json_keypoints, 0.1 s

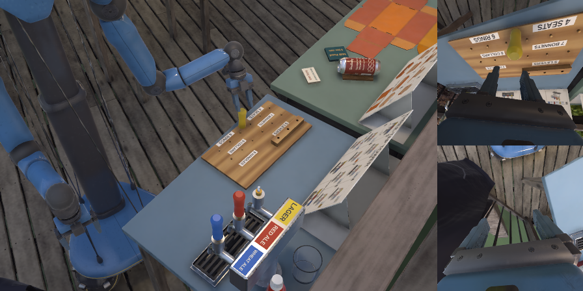R 478 -165 151, 0 0 -100, 0 100 0, 94. L 289 587 149, 40 -6 -91, 14 99 0, 45. Base. Camera 1289 -134 1341, -56 33 -76, 54 84 -4
{"right": {"points": [477.5, -164.9, 270.7, 477.5, -221.8, 150.7, 477.5, -107.8, 150.7]}, "left": {"points": [240.0, 594.6, 258.8, 293.2, 619.6, 149.2, 283.9, 554.9, 149.5]}, "base": [0.0, 0.0, 0.000]}

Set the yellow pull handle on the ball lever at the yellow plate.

{"right": {"points": [477.8, -164.9, 270.5, 477.8, -221.9, 150.5, 477.8, -107.9, 150.5]}, "left": {"points": [224.3, 598.7, 251.4, 276.6, 624.7, 141.6, 268.6, 559.8, 141.9]}, "base": [-0.1, 0.0, 0.000]}
